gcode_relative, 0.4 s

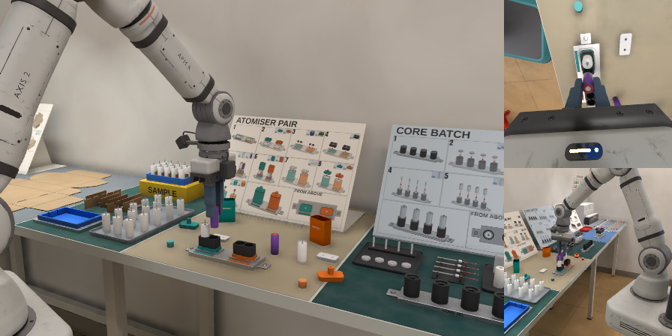R 540 34 905, 0 0 -100, 95 30 0, 17. Base. Camera -61 -696 1208, 68 70 -21, 72 -70 0

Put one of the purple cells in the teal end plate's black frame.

G91 G1 X0.2 Y-0.2 Z-10.8 A0.0 B0.0 C0.0 S15.7
